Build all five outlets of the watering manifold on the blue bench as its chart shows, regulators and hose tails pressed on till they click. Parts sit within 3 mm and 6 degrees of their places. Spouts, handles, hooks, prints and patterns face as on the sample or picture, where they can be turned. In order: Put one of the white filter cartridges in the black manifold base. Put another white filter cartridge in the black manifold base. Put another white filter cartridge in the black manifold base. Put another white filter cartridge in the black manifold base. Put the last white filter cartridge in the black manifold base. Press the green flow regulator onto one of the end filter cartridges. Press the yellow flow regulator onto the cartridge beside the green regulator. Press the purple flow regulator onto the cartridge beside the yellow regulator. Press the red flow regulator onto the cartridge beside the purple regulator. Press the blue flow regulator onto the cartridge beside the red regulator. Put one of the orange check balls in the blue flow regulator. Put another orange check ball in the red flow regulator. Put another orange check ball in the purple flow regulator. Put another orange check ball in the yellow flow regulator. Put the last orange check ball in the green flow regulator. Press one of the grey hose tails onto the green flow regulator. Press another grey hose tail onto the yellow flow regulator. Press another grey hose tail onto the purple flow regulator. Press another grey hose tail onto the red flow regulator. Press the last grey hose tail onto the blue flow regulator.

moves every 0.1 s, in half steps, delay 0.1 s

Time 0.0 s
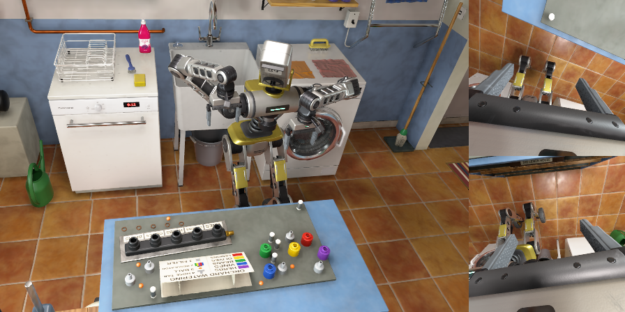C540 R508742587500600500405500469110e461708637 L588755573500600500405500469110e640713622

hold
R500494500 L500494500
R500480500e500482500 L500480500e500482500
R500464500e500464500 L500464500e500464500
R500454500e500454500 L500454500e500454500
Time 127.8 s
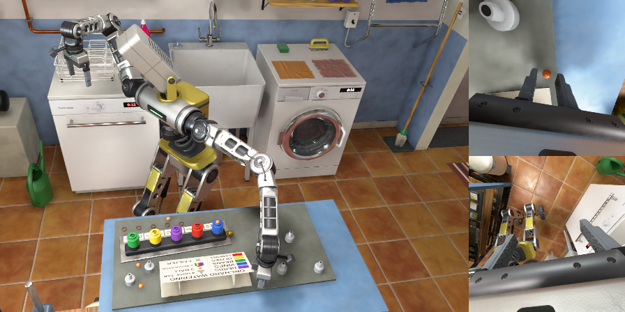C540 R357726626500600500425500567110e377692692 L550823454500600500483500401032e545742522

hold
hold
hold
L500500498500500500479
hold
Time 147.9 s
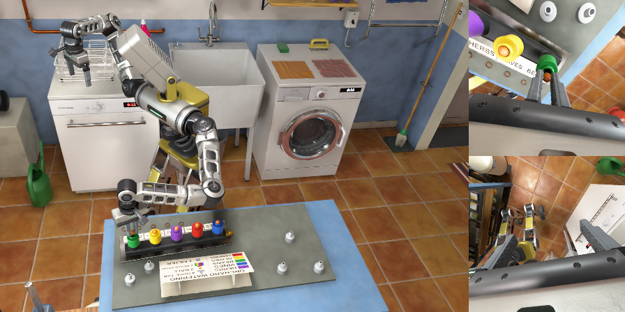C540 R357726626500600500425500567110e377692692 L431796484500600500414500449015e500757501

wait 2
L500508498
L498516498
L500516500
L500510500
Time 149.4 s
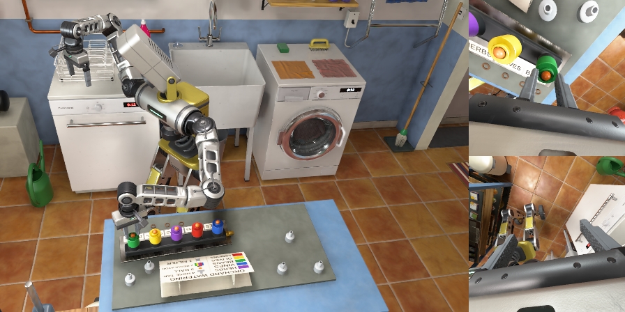C540 R357726626500600500425500567110e377692692 L431799484500600500414500449030e499757501

L502466469500508500500
L503484439500516500500
L504508419500522500500
L505526414500526500500
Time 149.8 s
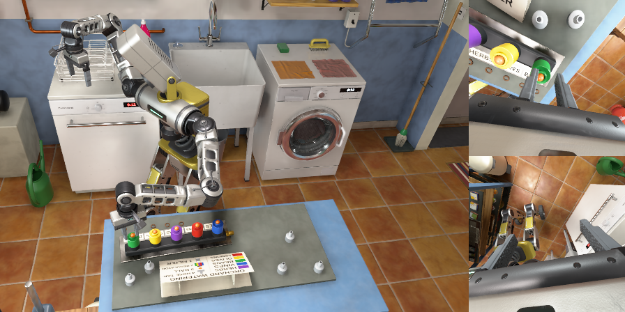C540 R357726626500600500425500567110e377692692 L431794474500600500410500457030e496755500

L504534417500526500500
L504538419498524500500
L504544433498522500500
L503546453498520500500
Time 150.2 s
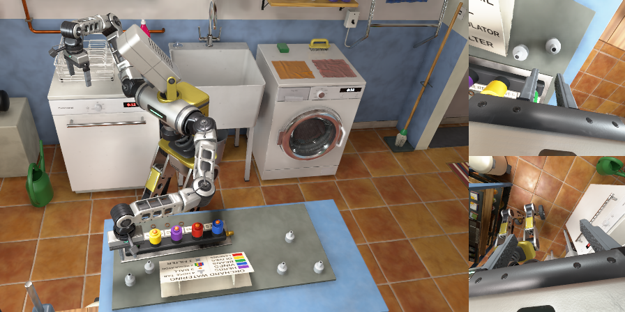C540 R357726626500600500425500567110e377692692 L432801457500600501403500474030e488755500

L502536473498514498500
L501518490
hold
hold
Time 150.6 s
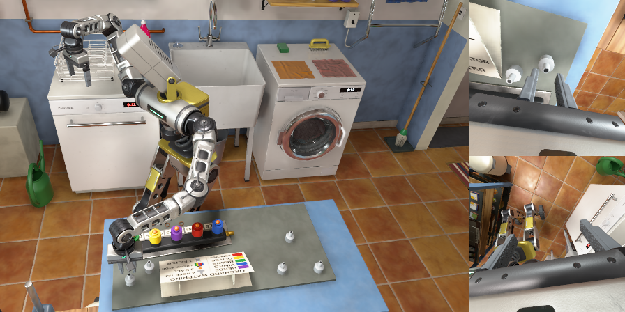C540 R357726626500600500425500567110e377692692 L432807452500600500402500482030e485756500

L500516500
L500534502
L500542502
L500538500
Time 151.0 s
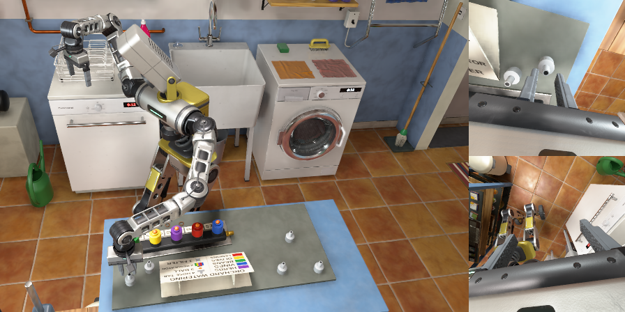C540 R357726626500600500425500567110e377692692 L432812452500600500402500482030e485758501

L502532502
L500522500
L500512500
hold
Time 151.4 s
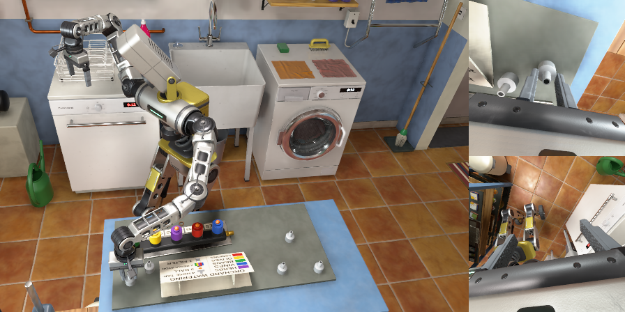C540 R357726626500600500425500567110e377692692 L432818452500600500402500482030e485760501

hold
L500500500500500502470
hold
L500500500500500500500
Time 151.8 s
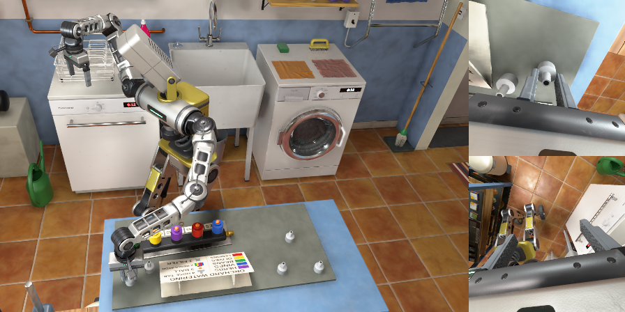C540 R357726626500600500425500567110e377692692 L432818452500600500402500482014e486760501

hold
L500494500
L501470504
L499440510
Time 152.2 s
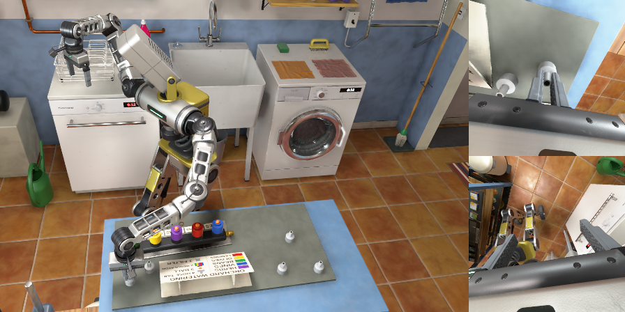C540 R357726626500600500425500567110e377692692 L432817452500600500402500482013e486759501

L499420533
L498414555
L496418571
L496422580
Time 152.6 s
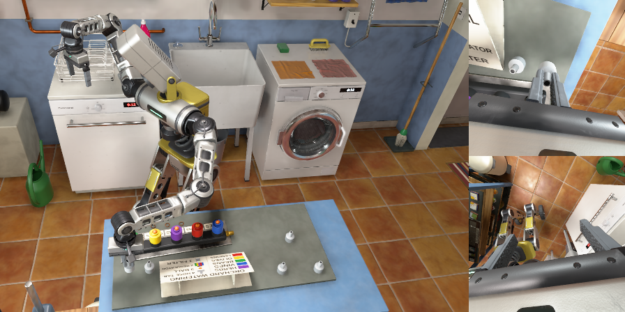C540 R357726626500600500425500567110e377692692 L432800461500600499402500482013e493754500

L495428588
L495438586e522472499
L497474573
L498508555
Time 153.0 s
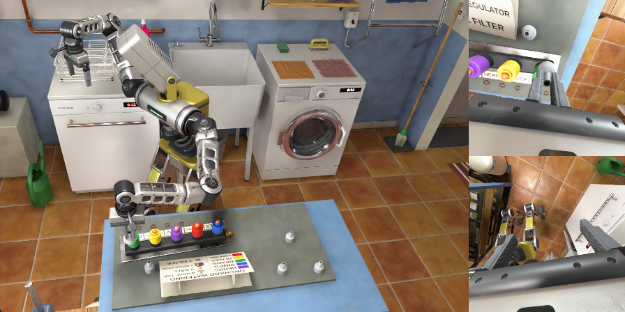C540 R357726626500600500425500567110e377692692 L431786479500600499402500482013e498750500

L496518529
L497508509
hold
hold
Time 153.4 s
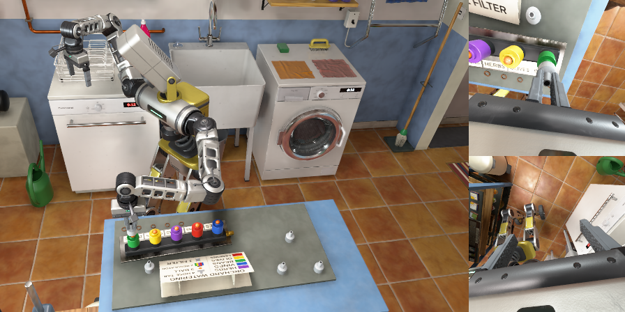C540 R357726626500600500425500567110e377692692 L431788484500600500402500482013e499751500

L500508500
L500516500
L500518500
L500518500
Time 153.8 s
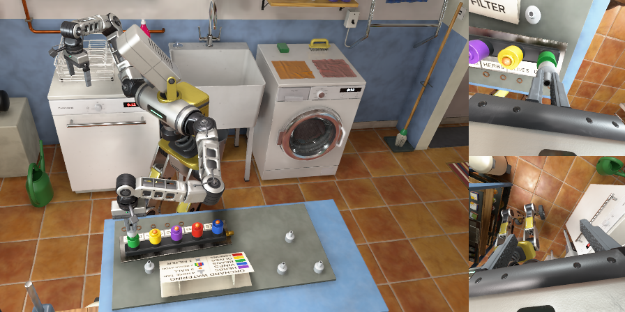C540 R357726626500600500425500567110e377692692 L431791484500600500402500482013e499752500

L500520500
L500520500
L500522500
L500530500
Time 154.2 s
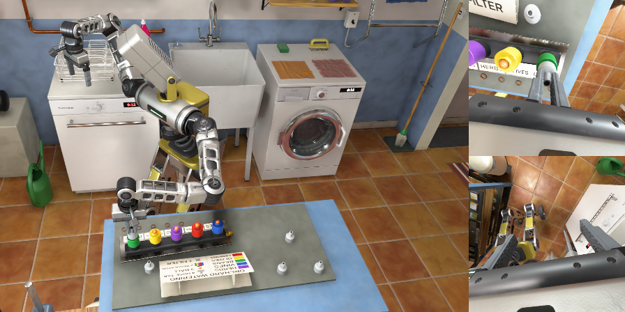C540 R357726626500600500425500567110e377692692 L431795484500600500402500482013e500753500

L500534500
L500544500
L500548500
L498544500
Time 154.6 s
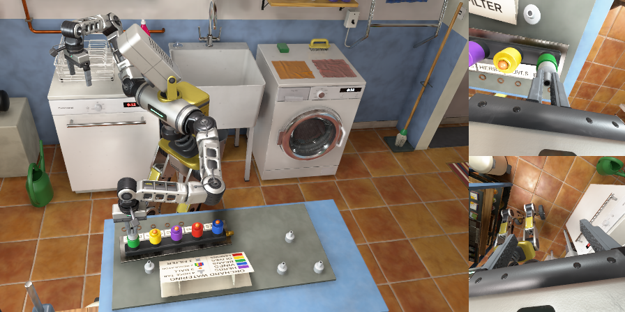C540 R358726627500600500425500567110e377692692 L431795484500600499402499482013e500753500

L500524500
L500506500
L500500500
hold
